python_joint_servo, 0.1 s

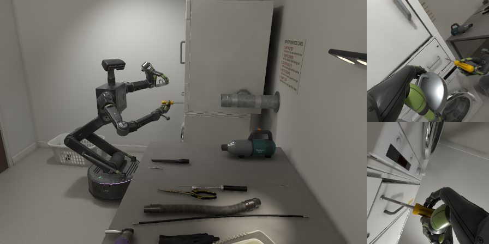R joints 49 39 -55 102 141 -25 119, 515 10 153, 35 66 66, -5 72 -69, 24, tips 15 26 124, 23 65 124, 6 64 125, -10 43 56, -22 41 51. L joints 91 51 -37 126 74 -102 50, 416 184 278, 31 -8 -95, -92 24 -32, 96, tips 15 14 121, 21 -108 122, 4 -108 125, -12 -106 122, -28 -106 100. Torso joints 217. Base. Camera 877 -2181 747, -10 94 -33, 99 11 2
right.servo_j([0.853, 0.672, -0.965, 1.780, 2.468, -0.440, 2.086])
right.gripper.move(0.024)
right.move_thumb(0.015, 0.026, 0.124)
right.move_index(0.023, 0.065, 0.124)
right.move_middle(0.006, 0.064, 0.125)
right.move_ring(-0.010, 0.043, 0.056)
right.move_little(-0.022, 0.041, 0.051)
left.servo_j([1.586, 0.885, -0.654, 2.208, 1.293, -1.776, 0.867])
left.gripper.move(0.096)
left.move_thumb(0.015, 0.014, 0.121)
left.move_index(0.021, -0.108, 0.122)
left.move_middle(0.004, -0.108, 0.125)
left.move_ring(-0.012, -0.106, 0.122)
left.move_little(-0.028, -0.106, 0.100)
torso.move(0.217)
base.move(0.000, 0.000, 0.000)

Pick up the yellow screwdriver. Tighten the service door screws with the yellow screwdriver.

right.servo_j([0.822, 0.696, -0.957, 1.837, 2.467, -0.412, 2.087])
right.gripper.move(0.008)
right.move_thumb(0.025, 0.059, 0.111)
right.move_index(0.022, 0.051, 0.120)
right.move_middle(0.006, 0.050, 0.119)
left.servo_j([1.587, 0.885, -0.654, 2.208, 1.294, -1.776, 0.867])
left.gripper.move(0.093)
left.move_thumb(0.012, 0.003, 0.123)
left.move_index(0.020, -0.101, 0.124)
left.move_middle(0.005, -0.098, 0.126)
left.move_ring(-0.011, -0.101, 0.123)
